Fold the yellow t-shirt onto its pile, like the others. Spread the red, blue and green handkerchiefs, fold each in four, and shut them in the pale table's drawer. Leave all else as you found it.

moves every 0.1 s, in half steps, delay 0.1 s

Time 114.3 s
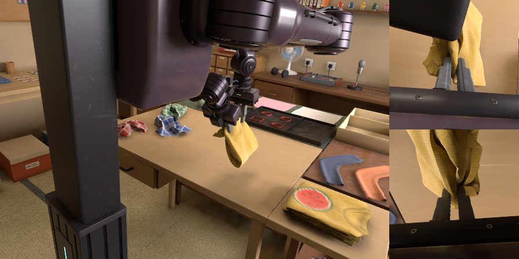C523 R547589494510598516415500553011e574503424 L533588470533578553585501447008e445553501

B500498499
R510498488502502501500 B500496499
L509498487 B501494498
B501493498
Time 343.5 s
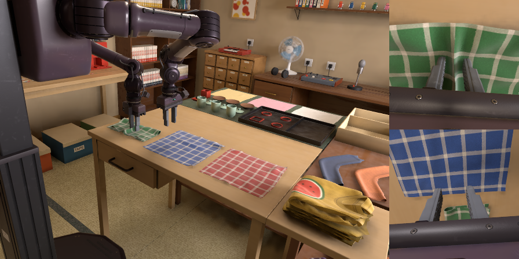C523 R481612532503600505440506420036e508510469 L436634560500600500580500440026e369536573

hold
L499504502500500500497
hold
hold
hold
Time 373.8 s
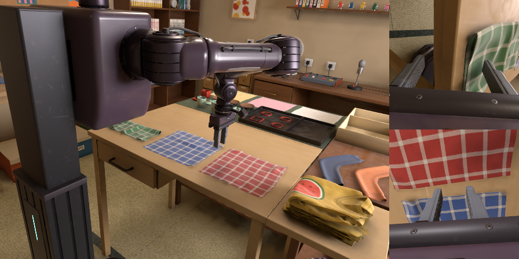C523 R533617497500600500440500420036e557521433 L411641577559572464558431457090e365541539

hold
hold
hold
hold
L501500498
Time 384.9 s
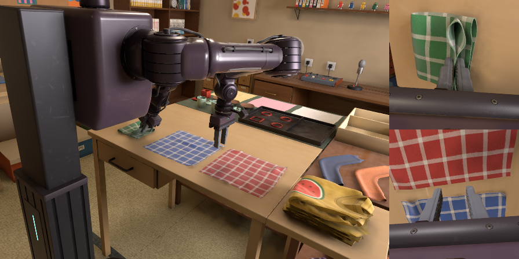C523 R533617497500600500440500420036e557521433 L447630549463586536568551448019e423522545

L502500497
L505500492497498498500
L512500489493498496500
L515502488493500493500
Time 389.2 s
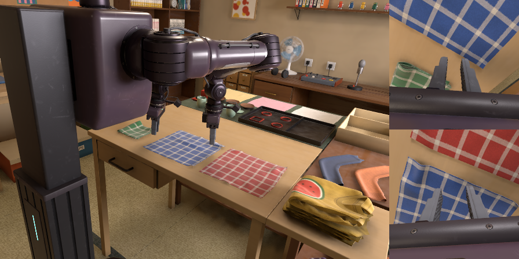C523 R526622514505600502490502400036e548521450 L466623529494599508476507403020e414511547

R491504521501478498500 L507498485493534500504
R490504520501478498500 L507496485494534501500
R491504521501478498500 L506496483494534501503
R491504521501478498500 L506498483496534499500
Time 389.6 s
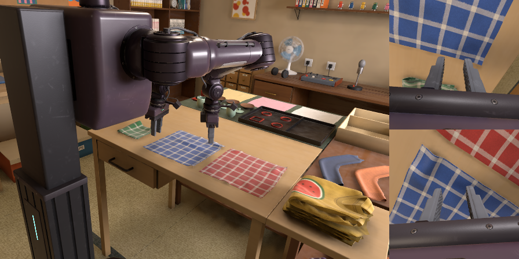C523 R525623519505600503507502400036e544521455 L467622526495600505451502413032e416510546

R489504521501480498503 L508500484497534501503
R489504521499480497500 L509504482500534500500
R491504521499478497505 L510504480500536500503
R491504521501478498500e479496522 L509504479500536500500
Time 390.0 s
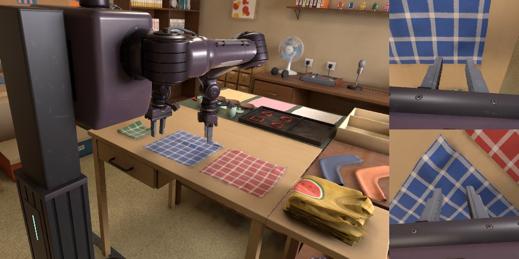C523 R522624524506600504524502403036e540522459 L469623522496600504429500429038e419510545

R491504521501478498500 L510504480503534499503
R491502521501478498500 L510504480503534499500
R491504521501480498500 L510504480502534501500
R491504521501480498500 L510506480502534501500
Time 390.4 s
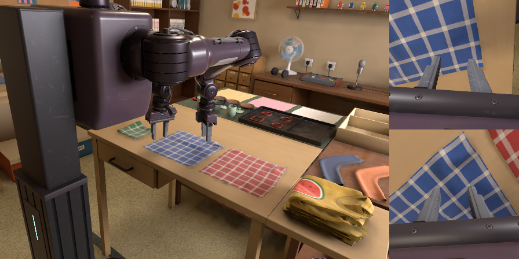C523 R521625529507600505540502408041e536521463 L472624518497600507413501451041e424509543

R490504520501480498500 L510506480501536498500
R491504518501480498500 L510504480501536498500e516506494
R491504518501482498500 L510504480502534501500e514518497
R491502518501482498500 L510504480502534501500e514516497
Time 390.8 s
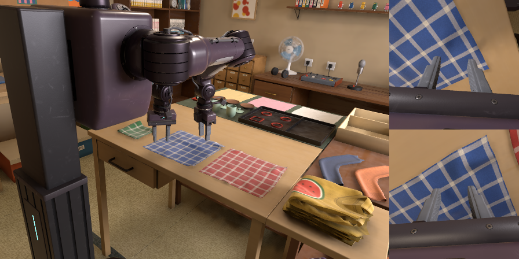C523 R519627534507600506553502416041e532522467 L474625514499600508403501476041e428511542

R494504517501482498500 L510504480503534499500
R492504516501482498500 L510504480503534499500
R492502516501482498500 L509506479502534501500
R493502515501484498500 L510504480502534501500
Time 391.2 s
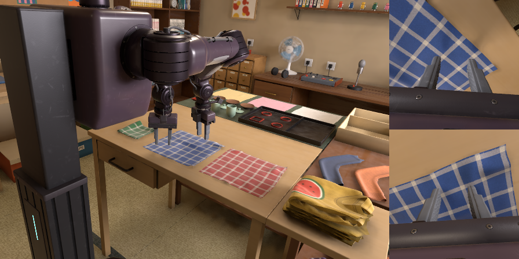C523 R517628538507599508565501424041e528522469 L477627510501600510400501503041e432511540

R494502513501486498500 L510504480501536498500
R491502513501486498500 L510504480501536498500
R491502513501484498500 L510504480502534501500
R494502513501486498500 L510504480502534501500e521494485
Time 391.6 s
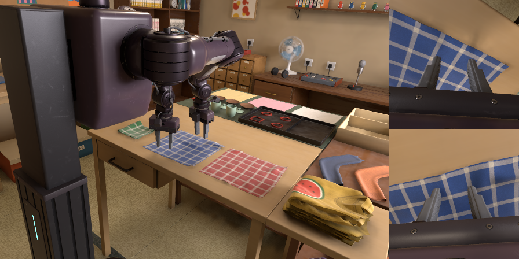C523 R516629542507599509573501432041e524523472 L479628506504599510405501530041e436511538

R495502511501488498500 L511504479501536498500e519494486
R493502510500488500500 L511504479503536499500e517496489
R495500508498488499500e484518506 L510504480503532499500e520498487
L505504489500518500500
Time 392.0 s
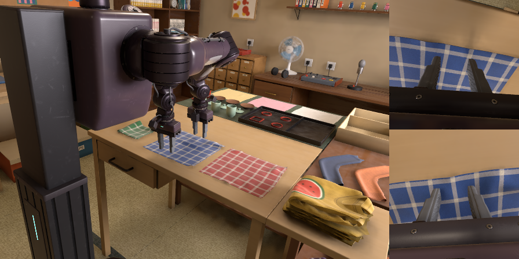C523 R515629545507599510580500440041e521525473 L482629502507599510416500555041e441510535

R498500499 L501500496
L498498499500500500500
hold
hold
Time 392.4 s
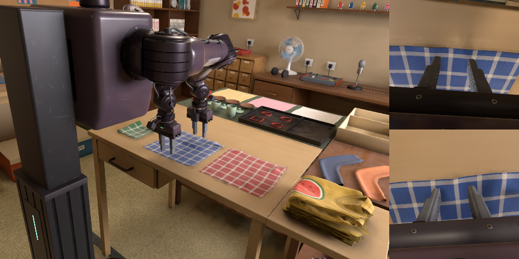C523 R514630545507599509581500441041e521526473 L482630501507599510419500559041e441510535

hold
L499498497
hold
L501498498
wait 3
R499502497 L499504497
R499506497 L499508497
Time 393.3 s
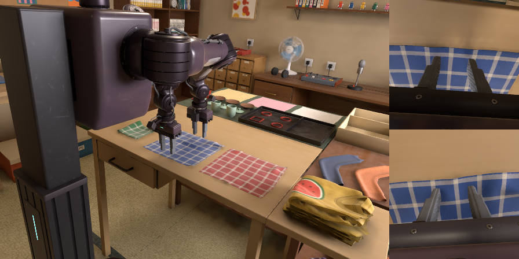C523 R514630545507599509581500441041e521526473 L482629501507599510419500559041e441510534

R499510497 L498510496
R499510497503500499500 L497510498e496522507
R499510497 L498510499e490530512
R499508497 L501508498e492524509
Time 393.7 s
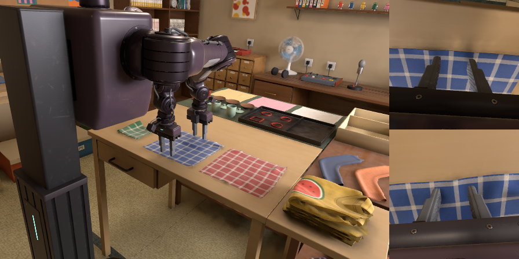C523 R514632545507599510581500441041e521527473 L482632501507599510419500559041e440514536

L499506497
hold
hold
hold
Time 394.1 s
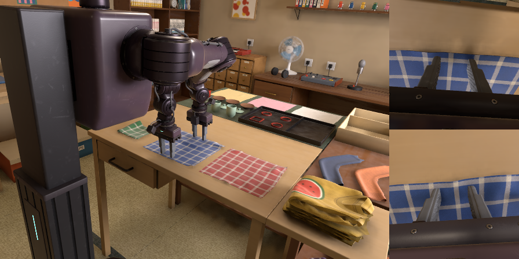C523 R514633545508599510581500441041e521528473 L482633501507599510419500559041e440516536

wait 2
R499500497
R499504497
R498508496 L498500499
R498508496 L498502499
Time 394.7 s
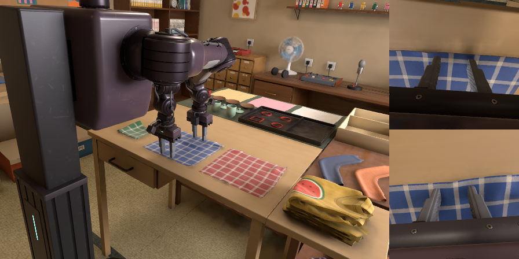C523 R514634546508599510581500441041e520528473 L482633501507599510419500559041e440516536

R499508497
R499510497
L501500498
R499508497 L501502498
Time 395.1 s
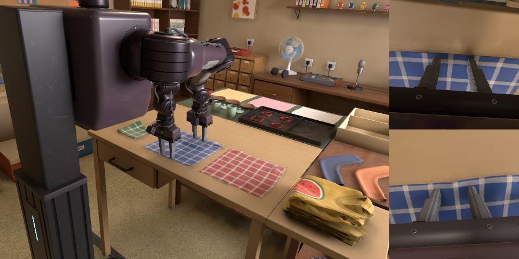C523 R514634546508599511581500441041e520529473 L482634501507599510419500559041e440516536

R498508496500500500495 L500502500500500500496
R499508494
R497508493500500500490 L498500499501500498490
R497508493499500502490 L498502496
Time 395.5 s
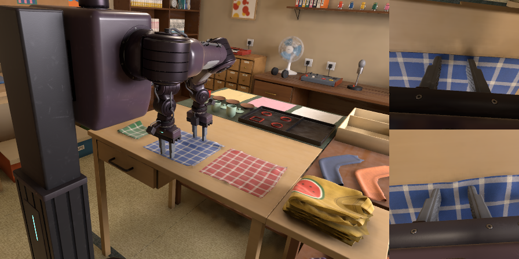C523 R514634545508599511581500441041e520529473 L482634501507599510419500559031e440516536

R495508492499500502490 L498502496500500500497
R497508493500500500497 L496500495
R495508492500500500492 L496502495500500500497
hold
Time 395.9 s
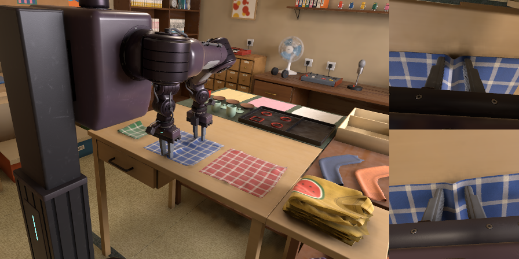C523 R514634545507599511581500441031e521528473 L482634500508599510419500559025e440516536

R495508492500500500490 L496502495499500502495
R495508492
R495508492499500502495 L498502496500500500497
hold
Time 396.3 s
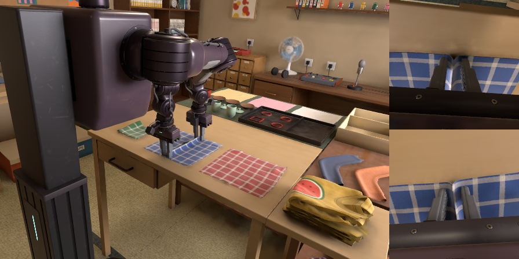C523 R514634545507599511580501441017e521528473 L482634500507599510419500559018e440516536

R495508492498498499496 L496502495500500500495
hold
R495508492499500502493 L496502495500500500494
R495508490499500502493 L496502495500500500494
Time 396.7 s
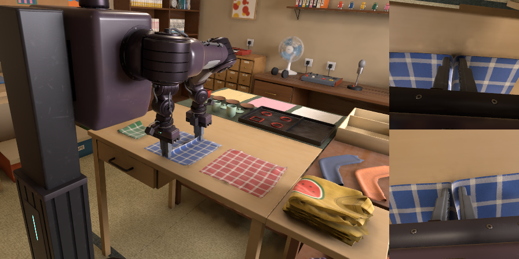C523 R514634544507599511581500441005e521528473 L481634499508599510419500559004e440516536

L498502496500500500495
hold
hold
R497510493
L499500497
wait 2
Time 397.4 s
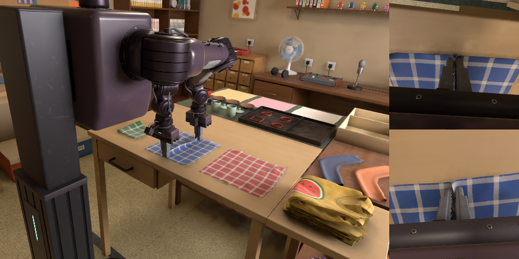C523 R513634544507599511581500441004e522528473 L481634499508599510419500559003e440517536

R497494493499500502500 L498486499499502502500
R497480491 L498472499
R499472494501502503495 L498468499
R496470495502502504500 L498472496499502502500
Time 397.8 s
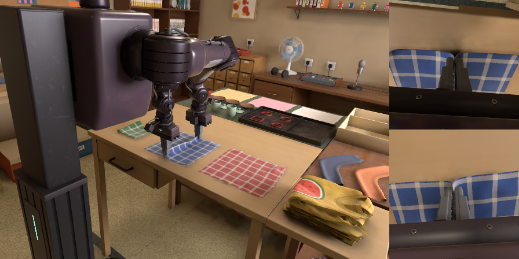C523 R513631543506599510580501441003e524526472 L481629499507599509420500560003e439513536

R496470495 L498474496
R499472494501502503500 L497474498499502502500
R495470497502502504500 L496470499497500501500
R494468498506500506500 L493468500496500502500
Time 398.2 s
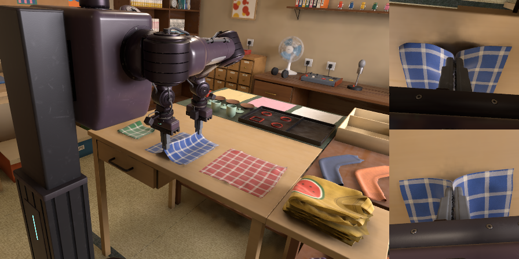C523 R512624543504599512580504440003e527522470 L480623499506600508420500560003e437509537

R494466498506500506500 L493466500
R494464498506500506500 L493466500498500503500
R491466499506500506500 L493466500498500503500
R493464500506500506500 L493466500496500502500e486476500
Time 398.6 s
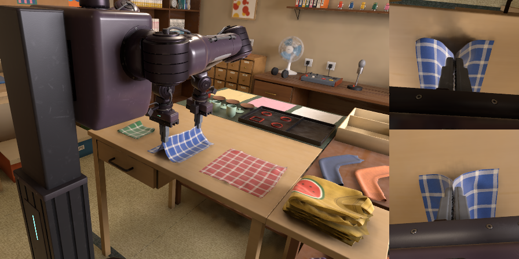C523 R511617543499599516579511440003e532518466 L479616499504600506420500561003e433505538

R491466499506500506500 L491466499
R490466501506500506500 L488466500499500502500
R483472504507500507500 L482472505498500503500
R475476510506500509500 L475476510498500503500
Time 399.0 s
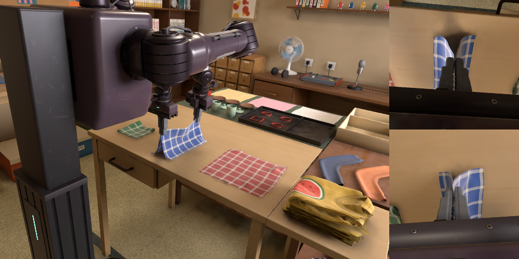C523 R509610544494598521579517441003e535515463 L476609500502600504420499561003e428500539

R471478512506500509500 L470478514
R469478511508500510500 L467480514501500503500
R470480509508500510500 L468480513499500504500
R472480510506500509500 L471478512499500504500
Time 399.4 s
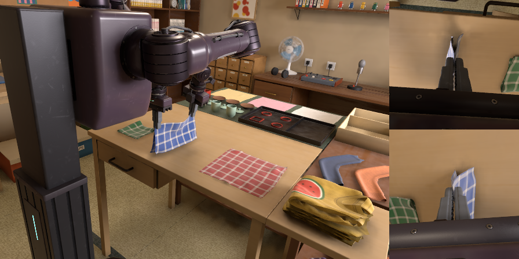C523 R502605547488596526577526442003e536515462 L469604504500600503420498561003e420496541

R471478512506500509500 L471478512499500504500
R469478511508500510500 L468480513
R467488514508500510500 L466488516501500503500
R465498518506500509500 L465498518502500504500
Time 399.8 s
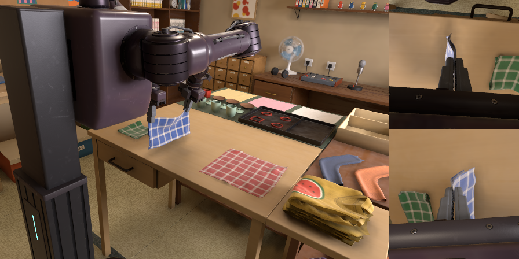C523 R495602550481593531575534443003e537515462 L462600507498600503420497560003e412494542

R462502518506500509500e487510513 L465502518502500504500e475496503
R462502518506500509500 L462502518502500504500e473494501
R463500516506500509500 L462502518502500504500
R463500516508500510500 L463502516502500504500
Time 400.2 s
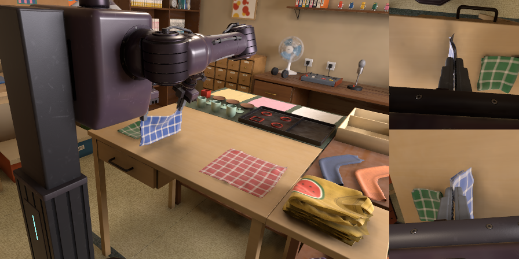C523 R487602555475590534572541445003e534518465 L454601512495600505421493560003e405493543

R463500516508500510500 L463502516502500504500
R463502516506500509500 L464500519501500506500
R465502518506500509500 L465500518501500506500
R466500516506500509500 L466502516
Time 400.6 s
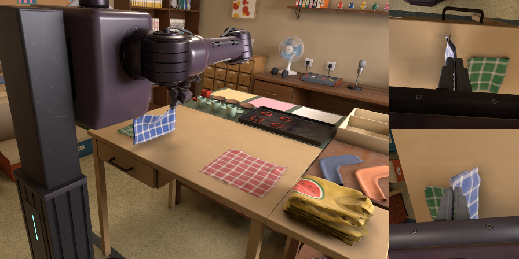C523 R479603559468587539569549447003e532521467 L446602516492600505421490560003e398494544

R480498509506500506500 L478500507502500501500
L493498500
R501498496
hold
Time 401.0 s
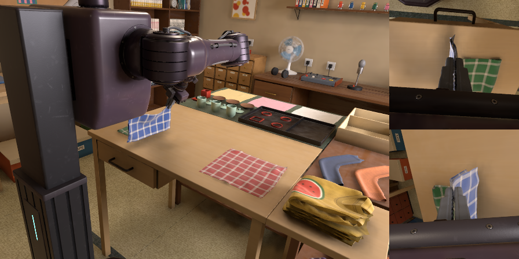C523 R476603561466585541568552448003e531523467 L443602517491599506421490560003e395494544

hold
hold
hold
R499498497
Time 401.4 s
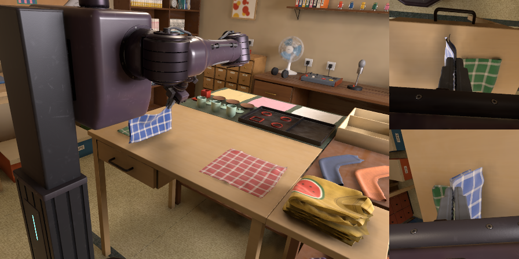C523 R476603561466585541568552448003e531523467 L443602518491599506421490560003e395494544

hold
hold
hold
hold
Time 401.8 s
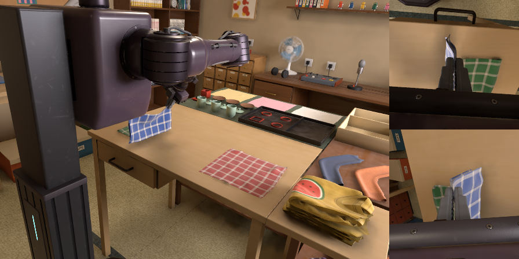C523 R476603561466585541568552448003e531523467 L443602517491599506421490560003e395494544

hold
hold
hold
hold
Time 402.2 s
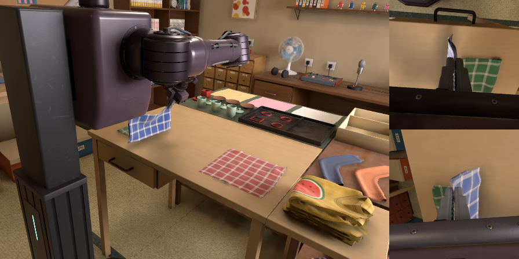C523 R476603561466585541568552448003e531523467 L443602517491599506421490560003e395494544

hold
hold
hold
hold
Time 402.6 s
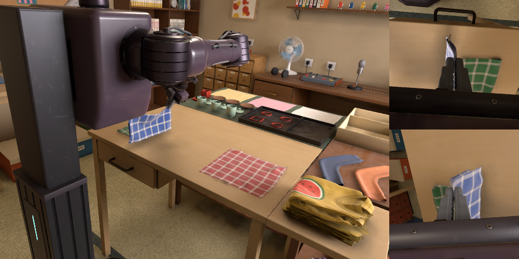C523 R476603561466585541568552448003e531523467 L443602517491599506421490560003e395494544

hold
hold
hold
hold
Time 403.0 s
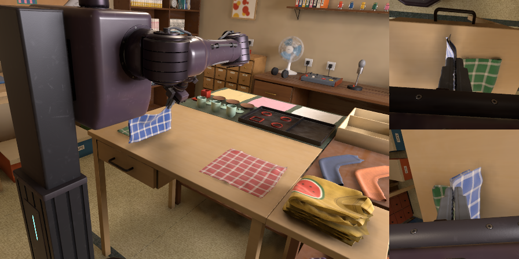C523 R476603561466585541568552448003e531523467 L443602517491599506421490560003e395494544

R506502494 L504506493502500501500
R510506492 L508512488
R514506490500500500500 L510514485502500501500
R515506491 L511514486503500502500
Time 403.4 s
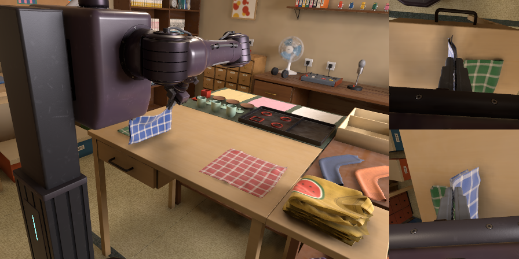C523 R478604560466585540568552448003e532523466 L444604516491599507421489560003e399495544

R516512487498498499500 L515514484503500502500
R518518480497498498500 L518516480502500504500
R520518480 L519518479502500504500e557506494
R522518481496498499500 L520520480503500502500
